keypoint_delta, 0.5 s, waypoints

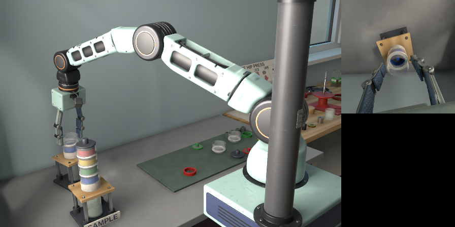R -371 474 1122, -14 98 12, -63 0 -77, 68. Base. Camera 1436, -1 34 94, 100 3 0

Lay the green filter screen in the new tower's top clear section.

R509466505497500497502500504 B500500500
